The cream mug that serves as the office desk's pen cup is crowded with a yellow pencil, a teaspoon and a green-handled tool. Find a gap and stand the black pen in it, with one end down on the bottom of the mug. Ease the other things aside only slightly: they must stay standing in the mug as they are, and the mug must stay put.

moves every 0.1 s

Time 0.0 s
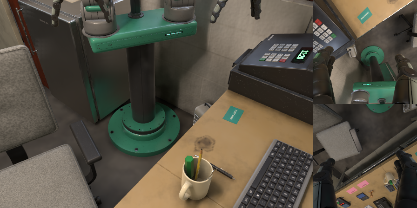C543 R446578423500600500597500525126t500425646i512574647m488574647e438495484 L563586446500600500403500475126t500575645i512426647m488426647e549504506

hold
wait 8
R502501499
R511505493500499500500t500506500i500494500m500494500
R523511487500497500500t500512500i500489500m500489500
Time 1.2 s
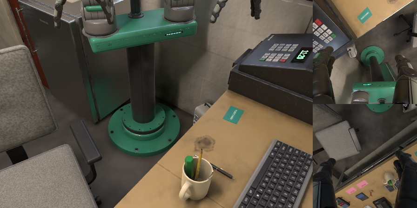C543 R448579421500600500597500525126t500427646i512572647m488572647e439496483 L563586446500600500403500475126t500575645i512426647m488426647e549504506

R533517482499496500500t500511500i500489500m500489500
R538522479499495500500t500509499i500490499m500490499
R540526478499494499500t500507500i500489500m500489500
R540528479499493499500t500506500i500489500m500489500
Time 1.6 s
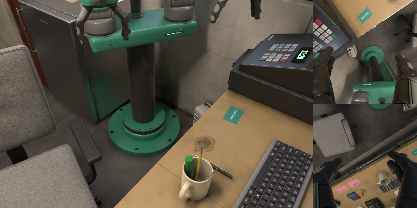C543 R465588412500600499594500533098t500441646i512555647m488555647e449502473 L563586446500600500403500475126t500575645i512426647m488426647e549504506

R540531480499493499500t500506500i500488500m500488500
R540532480498493499500t500506500i500489498m500489498
R539531480497493499500t500507500i500489493m500489493
R539533479498493499500t500508500i500488487m500488487
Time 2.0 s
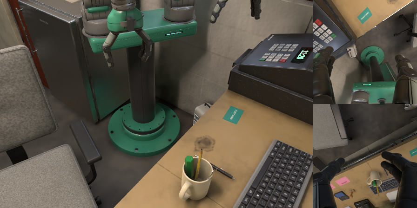C543 R481602403501600498590500543075t500449646i512540642m488540642e460512463 L563586446500600500403500475126t500575645i512426647m488426647e549504506

R538534480498492498500t500509498i500488486m500488486
R537535481498492498500t500509494i500489491m500489491
R537536481497492499500t500509491i500489496m500489496
R536535481497492499500t500510488i500490499m500490499
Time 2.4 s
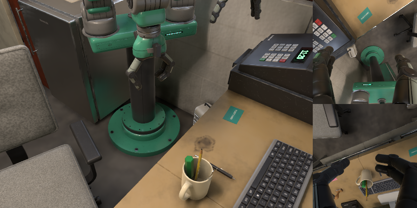C543 R497616394502600496585501553048t500461639i512526631m488526631e471523453 L563586446500600500403500475126t500575645i512426647m488426647e549504506

R536536481497492499500t500511489i500494499m500494499
R535537481497492499500t500509493i500496500m500496500
R535539482498492499500t500507497i500498500m500498500
R534538481498492499500t500506499
